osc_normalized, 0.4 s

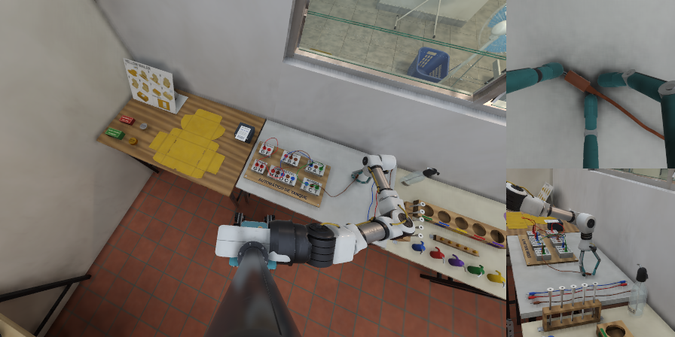R 458 -680 14, 3 -3 -100, -79 61 -4, 35, tips 0 -41 199, 14 8 199, -13 8 199. Base. Camera 33 -9 1159, 36 3 -93, 8 -100 -1

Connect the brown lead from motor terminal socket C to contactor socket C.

[0.000, 0.000, 0.000, 0.000, 0.000, 0.000, 0.73, 0.000, 0.008, 0.000, -0.033, -0.021, -0.003, 0.034, -0.021, -0.004, 0.000, 0.000, 0.000]
